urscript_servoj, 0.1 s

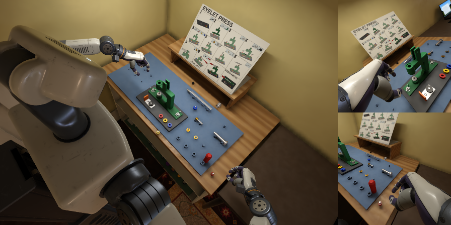R joints -23 75 -1 107 112 -33 -16, 427 -342 132, -8 51 -85, 97 25 6, 0, tips 16 35 122, 17 58 122, 6 43 73, -10 40 65, -21 39 59. L joints -16 75 3 118 86 -35 -1, 469 322 206, 11 -31 -94, -91 36 -22, 24, tips 15 -20 124, 15 -74 126, 6 -44 74, -10 -40 65, -22 -39 59. Torso joints 747. Base. Camera 71 -276 961, 38 35 -86, 74 -67 5
servoj([-0.4050, 1.3064, -0.0244, 1.8646, 1.9531, -0.5745, -0.2832]) # right
rq_move(255) # right
set_thumb([0.016, 0.035, 0.122]) # right
set_index([0.017, 0.058, 0.122]) # right
set_middle([0.006, 0.043, 0.073]) # right
set_ring([-0.010, 0.040, 0.065]) # right
set_little([-0.021, 0.039, 0.059]) # right
servoj([-0.2859, 1.3077, 0.0601, 2.0508, 1.4930, -0.6103, -0.0109]) # left
rq_move(191) # left
set_thumb([0.015, -0.020, 0.124]) # left
set_index([0.015, -0.074, 0.126]) # left
set_middle([0.006, -0.044, 0.074]) # left
set_ring([-0.010, -0.040, 0.065]) # left
set_little([-0.022, -0.039, 0.059]) # left
set_torso([0.747])
set_base([0.000, 0.000, 0.0000])

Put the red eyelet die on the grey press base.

servoj([-0.2563, 1.1939, -0.1696, 1.7664, 1.9434, -0.6483, -0.3230]) # right
rq_move(216) # right
set_thumb([0.015, 0.025, 0.125]) # right
set_index([0.015, 0.068, 0.125]) # right
set_middle([0.006, 0.044, 0.073]) # right
servoj([-0.5644, 1.1663, 0.4487, 2.1940, 1.3144, -0.7099, 0.0333]) # left
rq_move(190) # left
set_ring([-0.010, -0.040, 0.066]) # left
set_little([-0.021, -0.039, 0.059]) # left
set_torso([0.746])
set_base([0.000, 0.000, 0.0004])
